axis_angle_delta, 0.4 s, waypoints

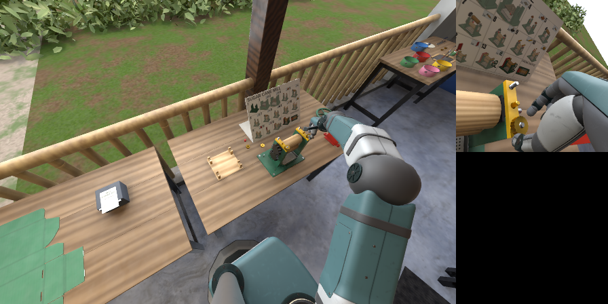R 614 472 983, 7 -8 -99, 67 74 -1, 20, tips 16 22 124, 15 70 125, 6 44 73. Base. Head 60 57. Camera -25 234 1628, 27 47 -84, 86 -50 0

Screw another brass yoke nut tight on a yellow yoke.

position: 0.0 0.2 -1.3; rotation: 0.57 -0.82 -0.11 0.2; gripper: 2.2; thumb: -0.1 -0.1 0.1; index: -0.1 0.3 0.1; middle: 0.0 0.0 0.0
base: 0.0 0.0 -0.1
head: -0.1 0.0
